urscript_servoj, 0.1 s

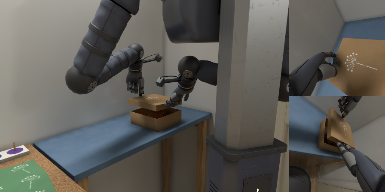R joints -12 6 -72 116 -47 -100 56, 211 26 89, -3 -20 -98, 100 1 -3, 28, tips 56 104 75, 26 143 97, 4 151 105, -17 145 97, -39 122 87. L joints 11 32 -37 120 18 -86 37, 416 154 122, -19 3 -98, -97 13 20, 0, tips 33 -78 95, 29 -111 121, 5 -40 64, -10 -37 59, -22 -37 55. Torso joints 842. Base. Camera -552 361 357, 95 -23 -22, -24 -97 -3
servoj([-0.2009, 0.0966, -1.2624, 2.0169, -0.8136, -1.7398, 0.9780]) # right
rq_move(181) # right
set_thumb([0.056, 0.104, 0.075]) # right
set_index([0.026, 0.143, 0.097]) # right
set_middle([0.004, 0.151, 0.105]) # right
set_ring([-0.017, 0.145, 0.097]) # right
set_little([-0.039, 0.122, 0.087]) # right
servoj([0.1936, 0.5553, -0.6389, 2.0860, 0.3064, -1.4998, 0.6480]) # left
rq_move(255) # left
set_thumb([0.033, -0.078, 0.095]) # left
set_index([0.029, -0.111, 0.121]) # left
set_middle([0.005, -0.040, 0.064]) # left
set_ring([-0.010, -0.037, 0.059]) # left
set_little([-0.022, -0.037, 0.055]) # left
set_torso([0.842])
set_base([0.000, 0.000, 0.0000])

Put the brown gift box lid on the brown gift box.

servoj([-0.1971, 0.0941, -1.2617, 2.0192, -0.8097, -1.7366, 0.9704]) # right
rq_move(173) # right
set_index([0.031, 0.150, 0.087]) # right
set_middle([0.004, 0.154, 0.101]) # right
set_little([-0.040, 0.124, 0.084]) # right
servoj([0.1917, 0.5586, -0.6420, 2.0902, 0.3200, -1.5009, 0.6384]) # left
set_thumb([0.033, -0.078, 0.094]) # left
set_index([0.032, -0.102, 0.124]) # left
set_middle([0.005, -0.040, 0.065]) # left
set_little([-0.021, -0.037, 0.055]) # left
set_base([0.000, 0.000, -0.0004])
